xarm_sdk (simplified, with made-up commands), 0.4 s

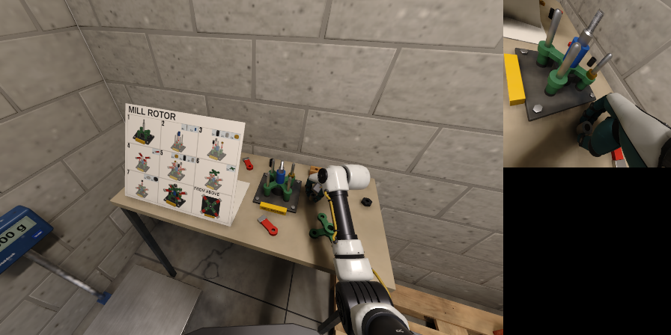R 576 -264 25, 0 0 -100, 95 32 0, 17, tips 15 29 124, 24 61 126, 6 62 125, -10 40 61, -21 40 55. Base. Camera 90 -7 622, 74 -3 -67, -4 -100 0
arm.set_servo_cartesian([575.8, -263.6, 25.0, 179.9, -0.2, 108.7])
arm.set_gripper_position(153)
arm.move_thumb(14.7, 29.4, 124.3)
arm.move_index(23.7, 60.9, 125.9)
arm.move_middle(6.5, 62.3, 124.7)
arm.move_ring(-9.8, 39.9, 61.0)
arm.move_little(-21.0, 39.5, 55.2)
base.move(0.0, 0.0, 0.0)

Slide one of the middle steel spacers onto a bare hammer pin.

arm.set_servo_cartesian([562.3, -312.9, 93.2, 180.0, -0.3, 114.8])
arm.set_gripper_position(24)
arm.move_thumb(15.7, 35.7, 122.9)
arm.move_index(22.9, 56.9, 124.5)
arm.move_middle(6.4, 60.3, 123.8)
arm.move_ring(-9.8, 40.4, 58.5)
arm.move_little(-21.1, 40.1, 52.9)
